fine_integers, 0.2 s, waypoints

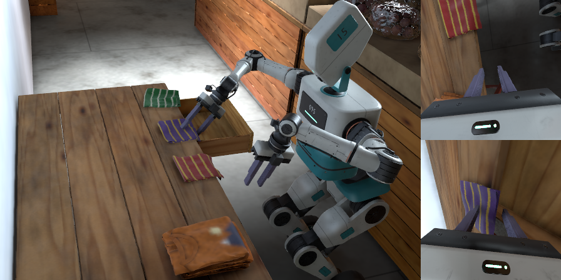R 565 -252 788, 69 18 -70, -71 -1 -71, 68. L 485 258 881, 27 -20 -94, -96 -1 -28, 40. Base. Camera 1077 1447 1864, -29 -80 -53, -95 30 6
56473,-25246,78818,-17815,16290,-5515,6775,48539,25808,88149,-21317,21687,-5284,4029,0,0,0

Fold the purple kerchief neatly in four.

56790,-25041,79445,-17692,16401,-5419,6377,48554,25804,88136,-21320,21689,-5281,4029,24,0,4
